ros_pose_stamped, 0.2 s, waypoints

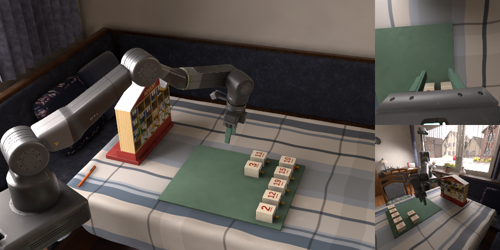R 750 -219 128, -5 16 -99, 93 36 1, 55. Base. Camera -463 -1225 1134, 60 61 -52, 69 -72 -5
pose: {position: {x: 0.7496, y: -0.2193, z: 0.1277}, orientation: {x: -0.565, y: -0.821, z: -0.051, w: 0.069}}
gripper: {position: 0.0546}
base: {forward: 0.0000, left: 0.0000, turn_left: 0.000}

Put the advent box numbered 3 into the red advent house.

pose: {position: {x: 0.7474, y: -0.3121, z: 0.1069}, orientation: {x: -0.567, y: -0.823, z: -0.013, w: 0.015}}
base: {forward: -0.0001, left: 0.0000, turn_left: 0.000}
